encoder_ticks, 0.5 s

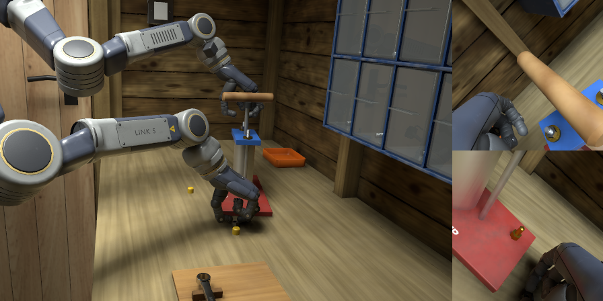R joints 19 40 -65 68 12 -58 41, 591 -67 0, 0 0 -100, 100 9 0, 2, tips 18 34 106, 18 57 108, 7 45 63, -10 43 56, -22 42 51. L joints -39 64 67 77 -38 -73 -35, 635 159 177, 0 0 -100, -100 9 0, 10, tips 17 -29 106, 18 -65 108, 6 -43 75, -10 -40 66, -21 -39 59. Torso joints 621. Base. Camera 429 -817 377, 17 95 -27, 99 -16 5
2263,2500,1305,2820,2187,1392,2511,2,18,34,106,18,57,108,7,45,63,-10,43,56,-22,42,51,1607,2776,2812,2926,1617,1216,1653,10,17,-29,106,18,-65,108,6,-43,75,-10,-40,66,-21,-39,59,621,0,0,2048

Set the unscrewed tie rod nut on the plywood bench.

2272,2515,1317,2868,2202,1338,2497,11,18,28,106,18,65,108,7,44,67,-10,41,60,-21,40,53,1614,2760,2808,2879,1680,1216,1573,7,17,-33,107,18,-61,108,6,-43,75,-10,-40,66,-21,-39,60,621,0,0,2048
